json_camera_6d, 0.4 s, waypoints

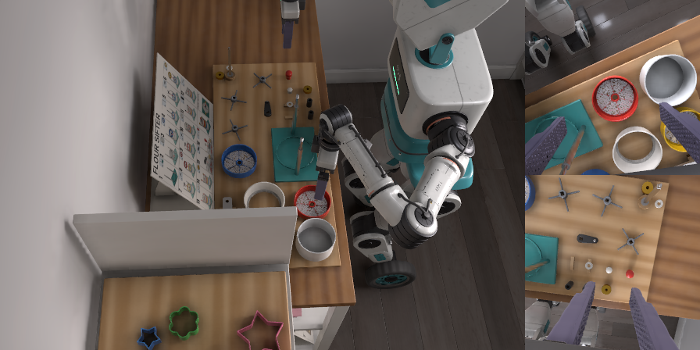R 73 -416 1752, -1 51 86, -4 -86 51, 48. L 167 -2 1589, -2 49 87, -22 84 -49, 128. Base. Camera 1569, 2 -50 -86
{"right": {"position": [0.073, -0.416, 1.752], "rotation": [-0.999, 0.028, -0.033, -0.041, -0.862, 0.506], "gripper": 0.048}, "left": {"position": [0.167, -0.002, 1.589], "rotation": [0.974, 0.205, -0.092, -0.223, 0.845, -0.487], "gripper": 0.128}, "base": [0.000, 0.000, 0.000]}

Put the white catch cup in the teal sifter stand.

{"right": {"position": [-0.012, -0.422, 1.792], "rotation": [-0.999, 0.019, -0.037, -0.035, -0.862, 0.505], "gripper": 0.031}, "left": {"position": [0.159, 0.092, 1.601], "rotation": [0.910, 0.368, -0.192, -0.415, 0.783, -0.464], "gripper": 0.128}, "base": [0.000, 0.000, 0.000]}
